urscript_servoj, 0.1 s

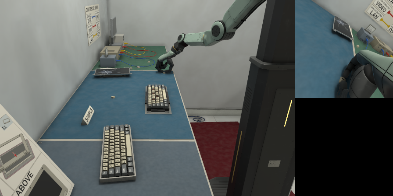R joints -28 34 45 30 -55 -56, 621 395 2, 0 0 -100, 32 95 0, 2, tips 22 39 129, 24 69 131, 8 52 88, -13 48 79. Torso joints 780. Base. Camera -941 527 505, 91 -1 -41, -1 -100 0
servoj([-0.4831, 0.5964, 0.7853, 0.5316, -0.9550, -0.9829])
rq_move(250)
set_thumb([0.022, 0.039, 0.129])
set_index([0.024, 0.069, 0.131])
set_middle([0.008, 0.052, 0.088])
set_ring([-0.013, 0.048, 0.079])
set_torso([0.780])
set_base([0.000, 0.000, 0.0000])

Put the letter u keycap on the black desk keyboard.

rq_move(254)
set_thumb([0.023, 0.045, 0.127])
set_index([0.025, 0.065, 0.129])
set_middle([0.008, 0.052, 0.085])
set_ring([-0.013, 0.048, 0.076])
set_base([0.000, 0.000, -0.0004])
